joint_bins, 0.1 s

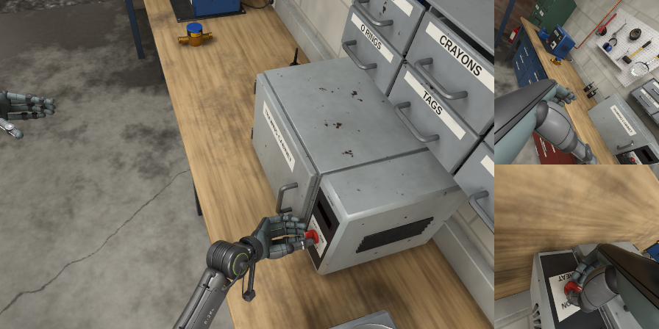R joints 25 30 75 0 -45 -95, 800 -608 1007, 62 -78 -6, 52 47 -71, 24, tips 18 35 148, 25 77 149, 5 76 149, -15 71 145, -33 76 130. L joints 23 14 118 41 -66 75, 681 119 1203, 26 -93 -24, -94 -30 13, 114, tips 18 13 147, 25 -124 148, 5 -124 149, -15 -125 145, -33 -123 122. Torso joints 881. Camera 327 -653 1867, 57 27 -78, 46 -89 3

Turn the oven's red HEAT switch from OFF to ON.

126 128 128 125 140 147 38 128 129 128 128 127 128 128 127 128 128 127 128 128 127 128 128 128 128 128 128 128 255 128 128 128 128 128 128 128 128 128 128 128 128 128 128 128 128
